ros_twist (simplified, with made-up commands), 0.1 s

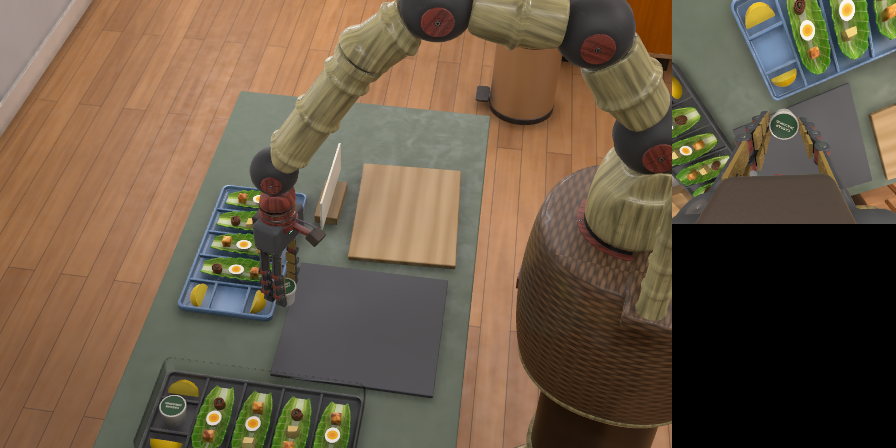R 609 176 963, -1 0 -100, -16 -99 0, 45. Base. Camera 47 1314 2316, 27 -67 -69, -93 -37 -1

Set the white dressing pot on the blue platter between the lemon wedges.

twist: {linear: {x: 0.189, y: -0.008, z: 0.000}, angular: {x: 0.06, y: 0.01, z: 1.38}}
gripper: {position: 0.043}
cmd_vel: {linear: {x: 0.000, y: 0.000}, angular: {z: 0.00}}
